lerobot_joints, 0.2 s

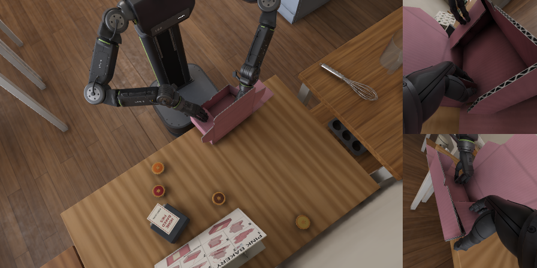R joints 37 50 -59 118 43 -51 14, 468 -112 854, 14 3 -99, 68 73 11, 81, tips 12 -7 104, 17 83 106, 3 90 105, -10 90 102, -23 87 86. L joints 85 35 -124 91 65 -13 12, 532 89 794, 15 0 -99, -46 89 -6, 0, tips 13 -33 103, 17 -42 104, 2 -42 103, -10 -41 101, -23 -42 91. Torso joints 722. Base. Camera 1045 -318 2122, -35 13 -93, 53 84 -9
{"right_j1.pos": 37.3, "right_j2.pos": 49.8, "right_j3.pos": -58.9, "right_j4.pos": 117.6, "right_j5.pos": 42.7, "right_j6.pos": -51.5, "right_j7.pos": 13.6, "right_grip.pos": 100, "right_thumb_x.pos": 12.2, "right_thumb_y.pos": -7.0, "right_thumb_z.pos": 103.5, "right_index_x.pos": 17.2, "right_index_y.pos": 82.6, "right_index_z.pos": 105.6, "right_middle_x.pos": 3.2, "right_middle_y.pos": 90.0, "right_middle_z.pos": 105.0, "right_ring_x.pos": -10.3, "right_ring_y.pos": 89.9, "right_ring_z.pos": 102.0, "right_little_x.pos": -23.0, "right_little_y.pos": 86.8, "right_little_z.pos": 86.3, "left_j1.pos": 84.7, "left_j2.pos": 34.8, "left_j3.pos": -124.2, "left_j4.pos": 91.0, "left_j5.pos": 64.8, "left_j6.pos": -12.5, "left_j7.pos": 11.8, "left_grip.pos": 0, "left_thumb_x.pos": 13.1, "left_thumb_y.pos": -33.2, "left_thumb_z.pos": 102.8, "left_index_x.pos": 17.4, "left_index_y.pos": -42.3, "left_index_z.pos": 104.0, "left_middle_x.pos": 1.7, "left_middle_y.pos": -41.8, "left_middle_z.pos": 103.3, "left_ring_x.pos": -9.8, "left_ring_y.pos": -41.4, "left_ring_z.pos": 100.7, "left_little_x.pos": -22.9, "left_little_y.pos": -41.7, "left_little_z.pos": 91.4, "t1.pos": 722.0, "forward.pos": 0.0, "left.pos": 0.0, "turn_left.pos": 0.0}

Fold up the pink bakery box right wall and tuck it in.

{"right_j1.pos": 42.4, "right_j2.pos": 51.0, "right_j3.pos": -62.0, "right_j4.pos": 111.0, "right_j5.pos": 61.3, "right_j6.pos": -46.6, "right_j7.pos": -6.0, "right_grip.pos": 100, "right_thumb_x.pos": 12.4, "right_thumb_y.pos": -9.8, "right_thumb_z.pos": 103.5, "right_index_x.pos": 17.3, "right_index_y.pos": 78.6, "right_index_z.pos": 106.3, "right_middle_x.pos": 3.3, "right_middle_y.pos": 89.6, "right_middle_z.pos": 105.2, "right_ring_x.pos": -10.2, "right_ring_y.pos": 89.9, "right_ring_z.pos": 102.0, "right_little_x.pos": -23.2, "right_little_y.pos": 88.2, "right_little_z.pos": 86.1, "left_j1.pos": 83.6, "left_j2.pos": 33.5, "left_j3.pos": -125.2, "left_j4.pos": 88.7, "left_j5.pos": 65.6, "left_j6.pos": -11.5, "left_j7.pos": 11.1, "left_grip.pos": 0, "left_thumb_x.pos": 18.6, "left_thumb_y.pos": -67.6, "left_thumb_z.pos": 79.8, "left_index_x.pos": 15.8, "left_index_y.pos": -22.9, "left_index_z.pos": 93.2, "left_middle_x.pos": 3.8, "left_middle_y.pos": -34.1, "left_middle_z.pos": 98.7, "left_ring_x.pos": -9.4, "left_ring_y.pos": -39.5, "left_ring_z.pos": 99.7, "left_little_x.pos": -22.9, "left_little_y.pos": -42.5, "left_little_z.pos": 91.3, "t1.pos": 720.8, "forward.pos": 0.0, "left.pos": 0.1, "turn_left.pos": 0.0}
